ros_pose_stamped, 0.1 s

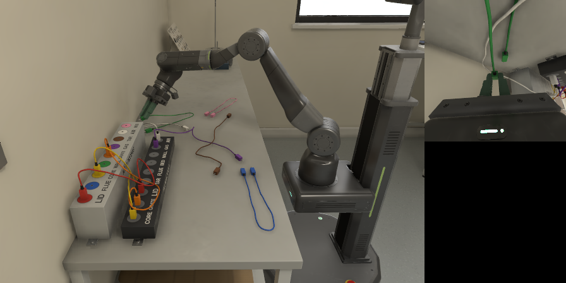R 759 -137 66, 49 49 -72, -74 68 -4, 13. Base. Camera 494 1053 567, -1 -89 -46, -100 1 0
pose: {position: {x: 0.7593, y: -0.1373, z: 0.0665}, orientation: {x: -0.379, y: 0.846, z: 0.134, w: 0.351}}
gripper: {position: 0.0128}
base: {forward: 0.0000, left: 0.0000, turn_left: 0.000}

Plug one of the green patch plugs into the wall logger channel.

pose: {position: {x: 0.7499, y: -0.1284, z: 0.0900}, orientation: {x: -0.441, y: 0.826, z: 0.099, w: 0.338}}
gripper: {position: 0.0000}
base: {forward: 0.0001, left: 0.0000, turn_left: 0.000}
